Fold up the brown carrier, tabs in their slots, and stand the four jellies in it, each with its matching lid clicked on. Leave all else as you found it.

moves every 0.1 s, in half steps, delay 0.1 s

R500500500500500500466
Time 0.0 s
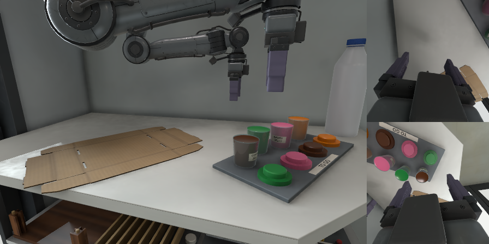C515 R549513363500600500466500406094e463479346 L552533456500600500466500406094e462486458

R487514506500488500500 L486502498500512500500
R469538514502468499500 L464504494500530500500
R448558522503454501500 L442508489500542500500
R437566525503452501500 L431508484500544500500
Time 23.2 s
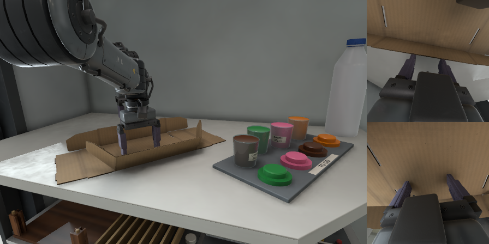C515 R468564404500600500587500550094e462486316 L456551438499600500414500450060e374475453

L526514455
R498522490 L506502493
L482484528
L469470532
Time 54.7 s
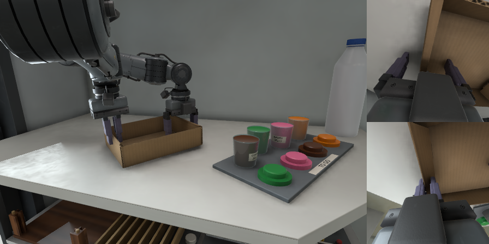C515 R451553399503600503586495550016e469485311 L499562431500600500414500449094e412486436

hold
hold
R500500500502500499526 L500508500500500500476
R501500502501500497500 L500514500
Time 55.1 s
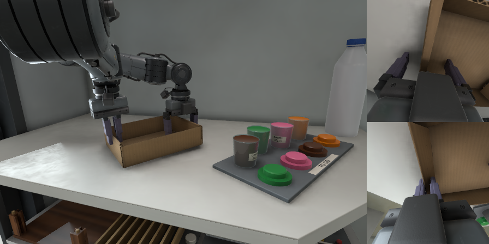C515 R451553399503600503586496550016e469485311 L499562431500600500414500449094e412486436

R501500502504500489500 L501514502502500499500
R502498504509498482500 L501512502
R511498506512498474500 L499512503
R516502506515500471506 L497516503
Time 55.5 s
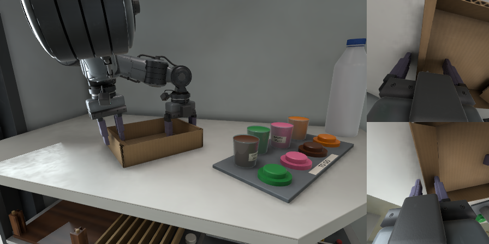C515 R450553400510599507585488551041e478484313 L499564431499600500414499449076e413486436

R515510504511500482500 L498516505
R512514501505500491500
R504510498
hold
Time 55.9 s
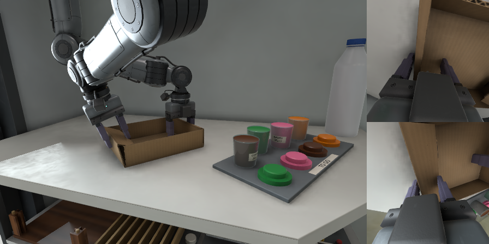C515 R453554401525596515582471549048e495479324 L498564431498600499414498449070e412486435

hold
hold
R497510497494500507494
R494516496491498515488
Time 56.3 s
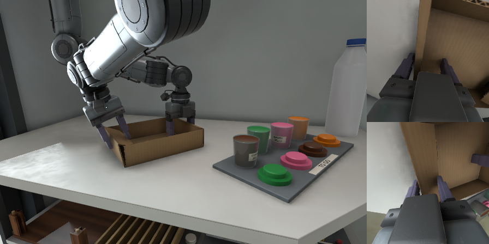C515 R453554401525595515582470549048e495479325 L498564431498600499414498449070e413486435

R489520496488498521500
R486522493485498525487
R481526491482498528500
R478528490482498528490 L498512505
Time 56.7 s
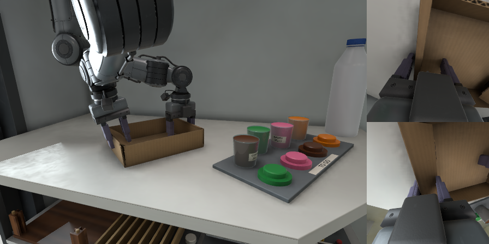C515 R454556401513599508585484551039e482483315 L498564431498600499414497449071e412486435

R493512494491500518495 L500500504
R492508493494500507470 L499482503
R492506493 L500452500
R492506493497498503500 L499428498501500497524
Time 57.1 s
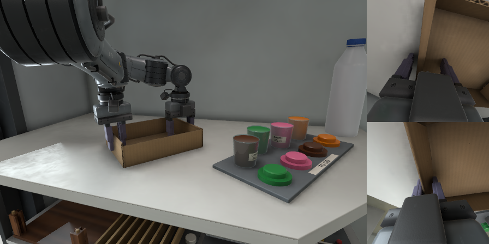C515 R451558400501600501586499551024e466485313 L498562431499600500414499449070e412487436

R490506493491498515500 L491418500497500499500
R489506494485498525500 L475422498495500498500
R490506493 L445450499494500496500
R493506494494498511500 L417480501494500496500
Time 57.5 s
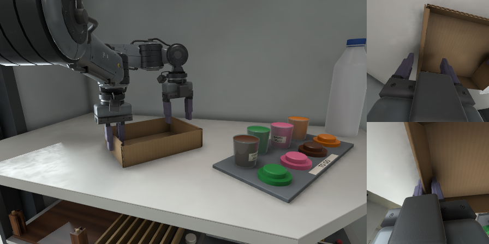C515 R450558399494600497586507551022e458486314 L496545431501600498414500449077e406486441

R497506493495498509500 L405496500495500498500
L405500500495500498500
L405502500494498496500
L404502498495498498500
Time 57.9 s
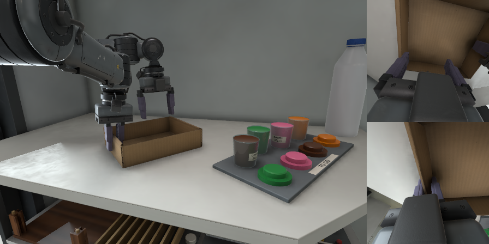C515 R450559399492600495585509551020e456485314 L477542431504600494414500449094e385481438

L410504491497500499500
L418506485
L433508480e445462501
L452508478e466474507
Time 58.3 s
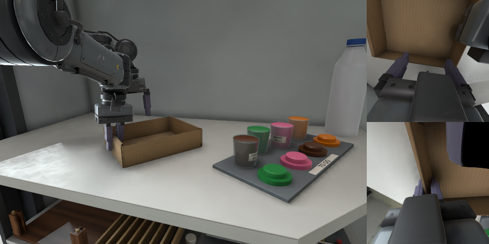C515 R450559399492600495585509551019e456485314 L457543429505599491414500448094e366471431

L477506484e483488506
hold
hold
L500500500
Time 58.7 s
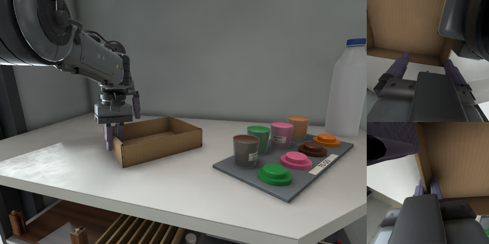C515 R450559399492600495585509551018e456485314 L450544425505599491414500448094e361467432

hold
hold
hold
hold
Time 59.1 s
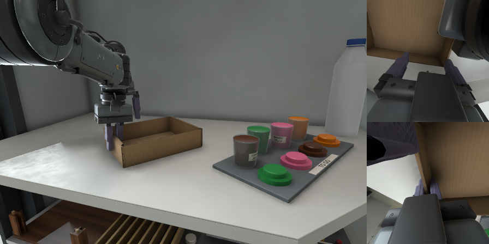C515 R450559399492600495585509551017e456485314 L450544425505599491414500449094e361467432

hold
hold
hold
hold
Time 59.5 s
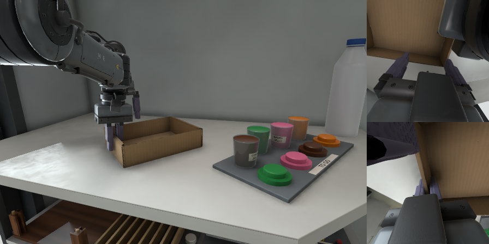C515 R450559399492600495585509551015e456485314 L450544425505599491414500449094e361467432

hold
hold
hold
hold
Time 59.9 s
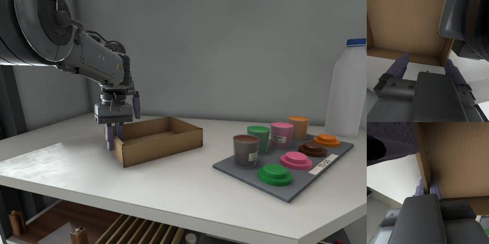C515 R450559399492600495585509551015e456485314 L450544425505599491414500449094e361467432

R497506499 L500512500
R497506497496500506500 L497522499
R497506497493500510500 L496524500
R494508496490500516500 L496522502
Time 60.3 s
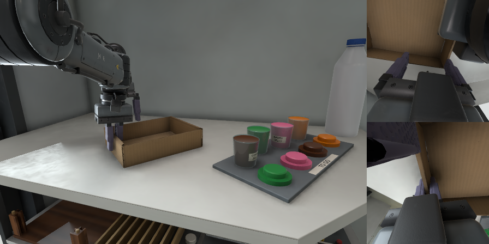C515 R450559399492600495585509551015e456485314 L450547425505599491414500449094e361467429

R494508496486500522500 L496520502
R493510494482500528500 L495524503
R493512494480500533500 L494526501
R493512494480500533500 L492528502
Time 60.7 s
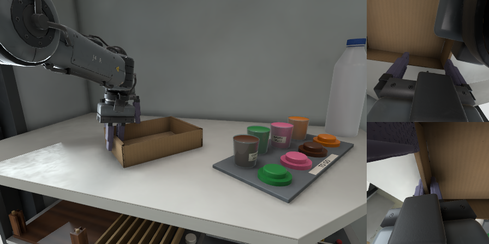C515 R449559398484598491584519550018e448485318 L450548425503599490414498448094e362467426

R493512494485500525500
hold
hold
R497506497497500503521 L496496500
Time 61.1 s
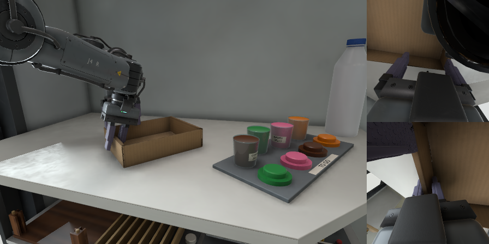C515 R449559398474595485582531549023e440484324 L450549425503599489414497448093e363468425

R499502498503500497500 L501472502
R502494499508498488500 L518466511
R502490499512498479500 L541474523503500497500
R504490498513500476500 L553480528507500501500
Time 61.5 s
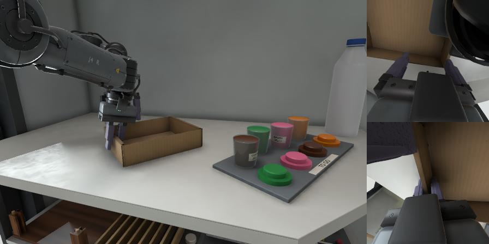C515 R449558399483598490584520550018e446485318 L451545427504599491414499448094e362468431

R503484503514500478500 L556480536511500504500
R502460504509498487500 L549482539511500506500
R498436496 L535486528510500507500
R494430496501500502500 L504486533
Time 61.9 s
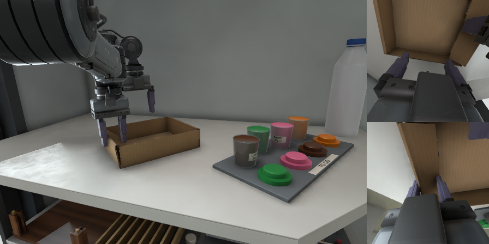C515 R451552399501600500586500552045e464485311 L463540434502600498414500448094e374476446

R502438499 L479482545501498502500
R526462490 L460478556500496500500e459480473
R552486485498504501500 L456476567500496500500e457476460
R574496479498522501500 L454474572500496500500e463478440
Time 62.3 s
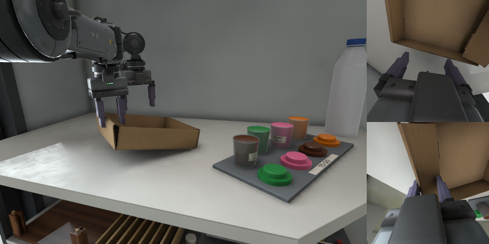C515 R452539398500600501586500552045e457484308 L460536444500600500415500447094e371475446

R585494474500540500518 L453474570502494499500e474482429
R591494473499552498500 L454476568503494501500
R593494472499560498500 L457478564501494502500
R595492476502562499500 L467482553500494500500
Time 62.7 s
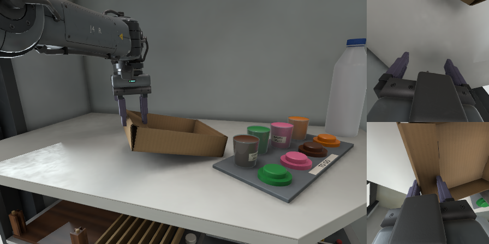C515 R470538392499600500596501527045e452483305 L449530459500600500417500444094e366471430

R595494472500562500500 L476488533
R593494472499560498500 L487494519503498501500
R594492474499560498500
R596492473499562498500
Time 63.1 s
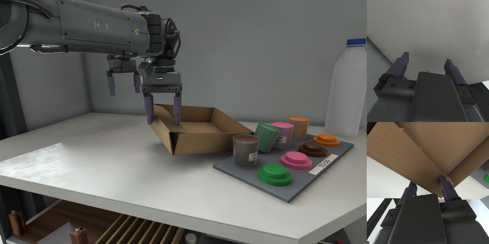C515 R491537386499600500598501480063e447483308 L444527467500600500419500441094e368470421

R594492474499562498500
R591494473500560500500
R593494472500560500500
R593494472499560498500
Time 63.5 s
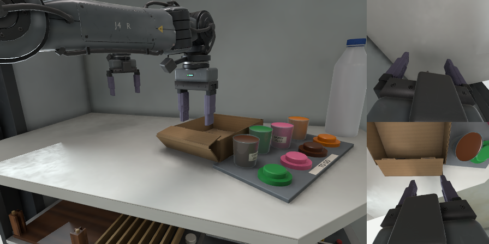C515 R512535380499600501578501437063e449485315 L444527467500600500419500441094e367470422

R594492474499560498500
R593492472499560498500
R591492473500560500500
R593492472500560500500
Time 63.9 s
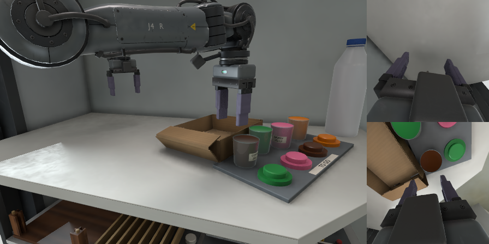C515 R533533374500600501541501409063e459486323 L444527467500600500419500441094e367470422

R593492472499560498500
R587494473499560498500
R579494476500560500500
R564494481500560500500
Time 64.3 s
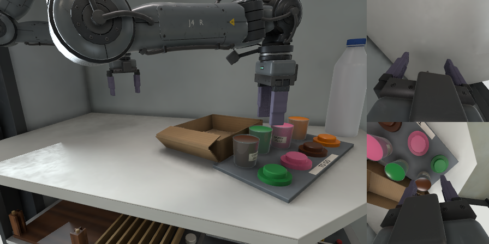C515 R553532368500600501495501400063e473486328 L444527467500600500419500441094e367470422

R546496485499556498500
R523500492497534499500
R506500499
R499500503500500500500
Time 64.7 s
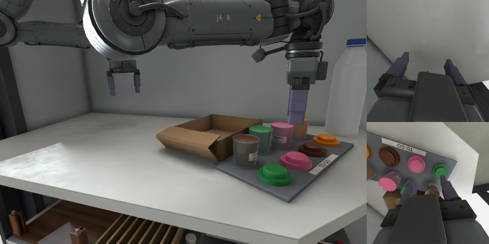C515 R564531365500600500457500410063e482484330 L444527467500600500419500441094e367470422

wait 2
R500500500
hold
R503500501 L503498501
hold
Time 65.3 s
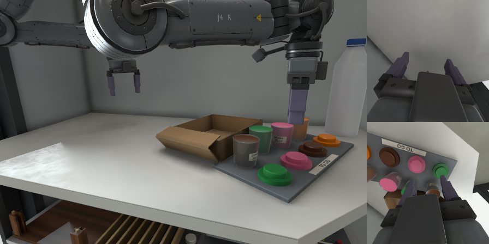C515 R564531366500600500457500410063e482484330 L444527467500600500419500441094e367470422

R500500500
hold
hold
B504499503
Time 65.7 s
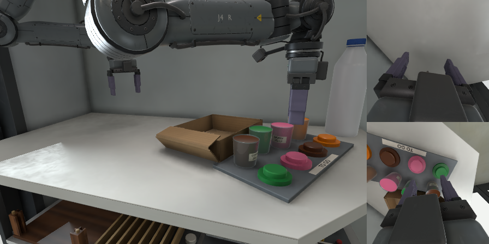C515 R564531366500600500457500410063e482484330 L444527467500600500419500441094e368471423

B516495513
B531491525
L507500501 B543489534
B548488537
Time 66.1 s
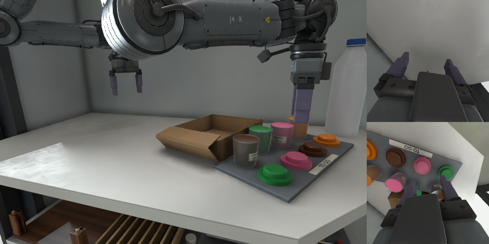C515 R571531371500600500461500408063e491484333 L447527468500600500422500438094e373471421

B545488535
B534490527
B519495515
hold
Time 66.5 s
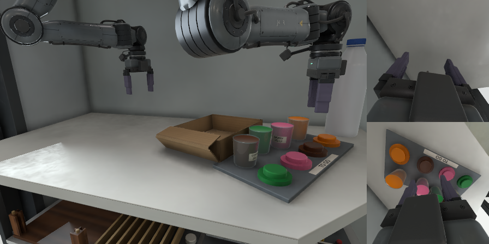C515 R592531390500600500471500404063e515484343 L459527473500600500428500430094e389471418

hold
hold
hold
hold
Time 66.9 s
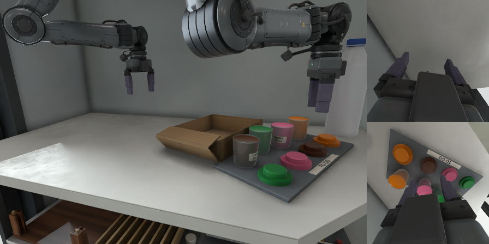C515 R592531391500600500471500404063e516484344 L458527474500600500429500430094e389471418

hold
hold
R500498504500498500500
R499494512499494498500
R498488523500490496500
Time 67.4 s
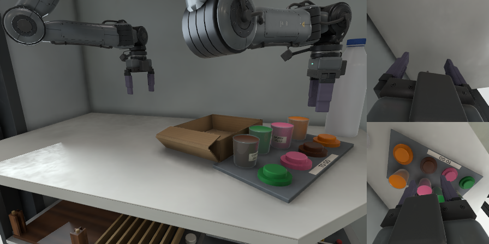C515 R592531391500600500472500404063e517484344 L458527474500600500429500430094e389471418

R496484535499486494500
R495478546499478494500
R490472555498472492500
R484468565498468490500
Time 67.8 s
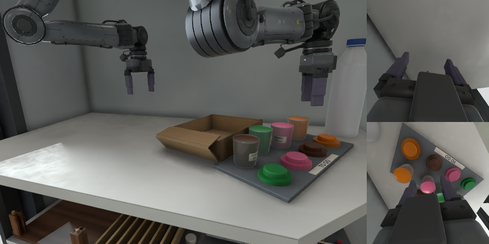C515 R591527399504600500483500401063e518483345 L458527474500600500429500430094e389471418

R478466572497464488500
R472464577496460486500
R462464579495456485500
R451464580492452484500e528490507
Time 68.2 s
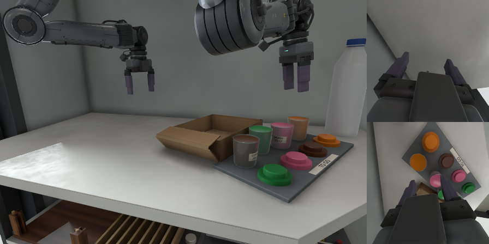C515 R586520414514599499511498401063e522482347 L459527474500600500429500430094e389471418

R442468575492450484500e530488508
R433472570491448485500
R424478564488444484500
R416486557487442482500
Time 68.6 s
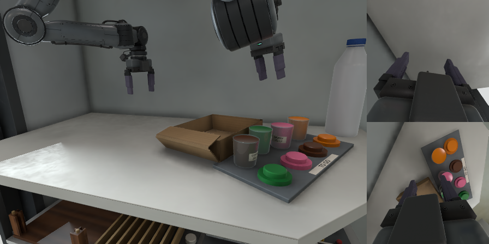C515 R574512431527596501547488412063e528479349 L459527474500600500429500430094e389471418

R411494546484442481500
R407500532484444481500e528486504
R401506519486444484500e527486501
R392514506488444488500e518490496
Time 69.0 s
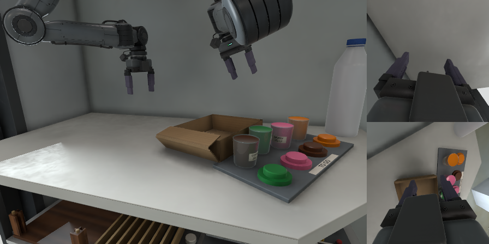C515 R554510442540591505576469443063e534477350 L458527474500600500429500430094e389471418

R385520494489444490500e513494494
R381524480488446492500e511496490
R384526468489448496500e510496489
R389528455488450499500e511496486
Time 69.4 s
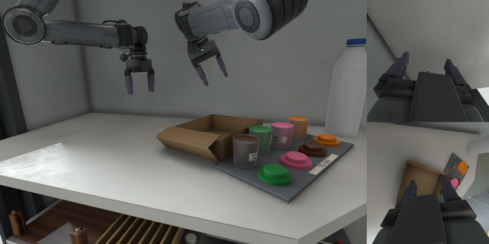C515 R529514440544588515589458483063e538475349 L458527474500600500429500430094e390471418

R397530444488454499500e511496486
R404530436487456501500e510496484
R413528432487460501500e509496485
R426524431488464503500e509496485
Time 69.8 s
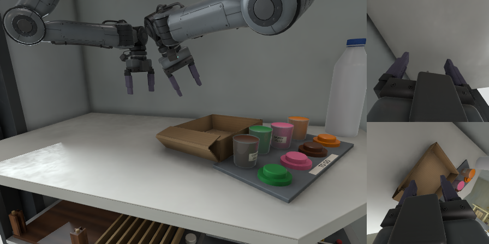C515 R505521428539589522588457520063e541473347 L458527474500600500429500430094e390471418

R438522432486468504500e507498486
R446518435488472503500e506498489
R455514441490476502500e506498489
R466512450490482502500e504498489
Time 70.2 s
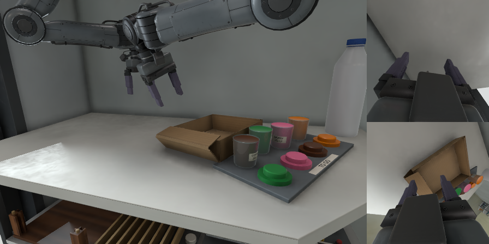C515 R491526413532592523580461546063e543472344 L458527474500600500429500430094e390471418

R474508459493486503500e503498492
R481506469495490503500
R489504481496494502500
R494502492
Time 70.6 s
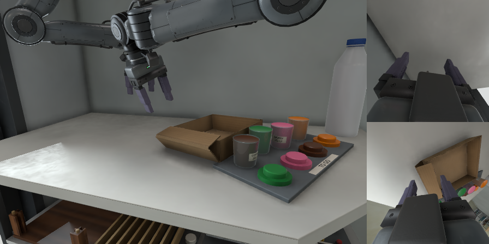C515 R485528404527594521575465557063e545471343 L459527474500600500429500430094e390471418

hold
hold
L521504484
L542508467
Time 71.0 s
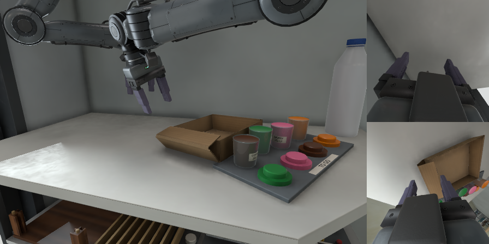C515 R484528402527594521574466558063e544471342 L458527474500600500429500430094e389471418

L560512454
L574514446
L578514440499498498500
L579516437
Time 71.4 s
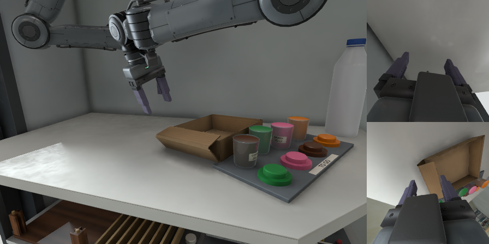C515 R484528402527594521574466558063e544471342 L471530464499600501429500430094e387473434

L581516436
L582514438
L583514437
L583516435497498499500
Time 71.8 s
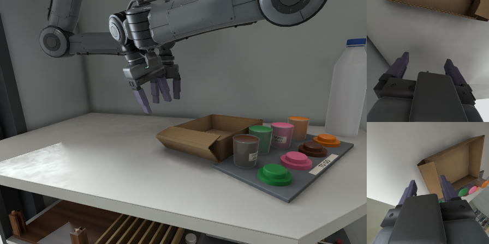C515 R484528403527594521574466558063e544471342 L488533451500600501430501429094e399479448

L582516438
L580522439
L568542447
L555562457
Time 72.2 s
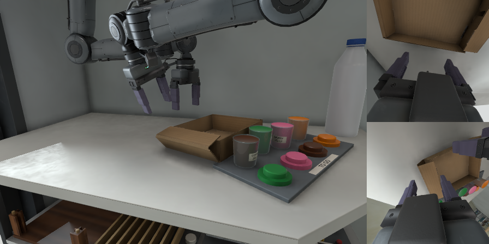C515 R484528403527594521574466558063e544471342 L506538437500600500430500428094e418485449

L532578474
L516584486499498498500
L504574494
L498556501
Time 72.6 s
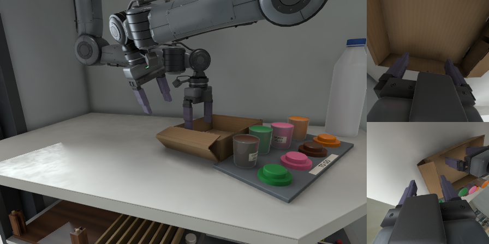C515 R484528402527594521574466558063e544471342 L515554431500600500431500428094e427486442

L490530511500502500500
L477512522500504500500
L463504530500506500500
L453502537500510500500
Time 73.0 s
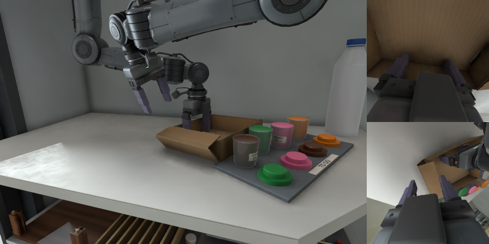C515 R484528402527594521574466558063e544471342 L512562433500600500430500429094e425486440

L453500537500512500500
R500500500500500500503 L457500535500512500500
R500508500503500497500 L464500528500510500500
R498518501505500491500 L475500518500510500500
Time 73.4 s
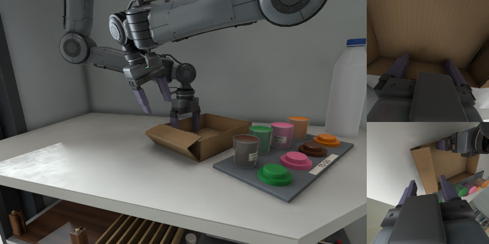C515 R484528402527594521574466558063e544471342 L502562441500600500424500435094e415485440

R500526500507500490500 L499498494
R500532500507500490500 L521494470
R501534497507500490500 L532498459
R497530499507500492500 L527506468e530506497
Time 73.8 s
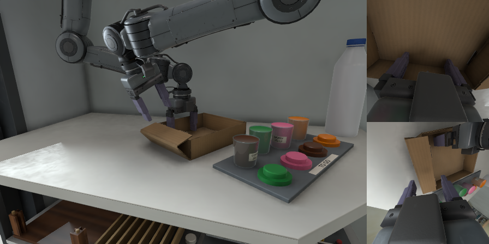C515 R484534402533591525572458556066e546469352 L502562439500600500421500438094e414484441

R497522499507500492500 L515512480e520502491
R499516498505498491500 L505514491e507500492
L496518500
R500504500502500499500 L490520502
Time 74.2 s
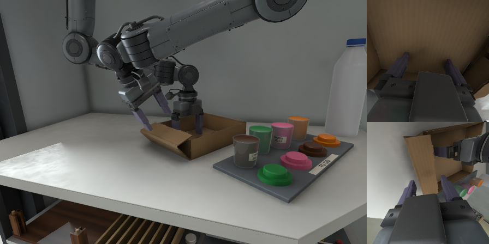C515 R483539402539587531568450554066e545467361 L505564435500600500421500438094e419485440

L488522503
R498500501
hold
hold
